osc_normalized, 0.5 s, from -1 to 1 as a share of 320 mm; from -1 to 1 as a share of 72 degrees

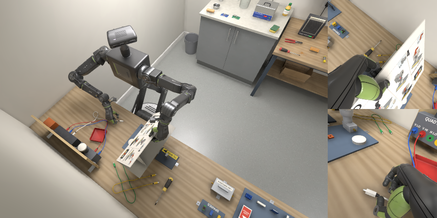R 343 46 23, -21 36 -91, 89 46 -2, 13, tips 17 27 107, 17 67 108, 7 43 74, -10 40 66, -21 39 59. L 414 502 404, 22 -66 -72, -49 -71 50, 0, tips 22 -46 121, 23 -59 124, 6 -52 122, -10 -43 56, -22 -42 51. Base. Camera 693 840 1364, -41 -33 -85, -56 83 -5

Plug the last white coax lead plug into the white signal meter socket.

[-0.026, 0.044, -0.084, 0.000, 0.000, 0.000, 0.73, 0.000, 0.000, 0.000, 0.000, 0.000, 0.000, 0.000, 0.000, 0.000, 0.000, 0.000, 0.000, 0.000, 0.000, 0.000, 0.000, 0.000, 0.000, 0.000, 0.000, 0.000, 1.00, 0.000, 0.000, 0.000, 0.000, 0.000, 0.000, 0.000, 0.000, 0.000, 0.000, 0.000, 0.000, 0.000, 0.000, 0.000, 0.000, 0.000, 0.000]
